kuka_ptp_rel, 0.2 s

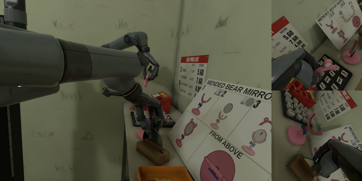R joints 71 52 -67 106 -126 56 -161, 553 12 91, 31 -16 -94, 61 79 7, 12, tips 17 32 124, 25 60 125, 6 61 124, -13 40 67. L joints 8 93 11 122 92 -79 37, 494 349 236, -19 -10 -98, -98 3 18, 5, tips 17 -35 122, 24 -57 124, 6 -57 124, -14 -43 56. Torso joints 614. Base. Camera 577 -504 309, -16 97 -17, 98 18 7

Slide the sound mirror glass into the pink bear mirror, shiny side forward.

R: PTP_REL {A1 -0.41, A2 -0.16, A3 -0.40, A4 -0.56, A5 -0.45, A6 -0.74, A7 -0.16}
R: GRIP(3.6)
R: SET_thumb({thumb_x 0.0, thumb_y 2.5, thumb_z 0.0})
R: SET_index({index_x -0.4, index_y -3.7, index_z 0.1})
R: SET_middle({middle_x 0.0, middle_y -2.5, middle_z 0.0})
L: GRIP(0.0)
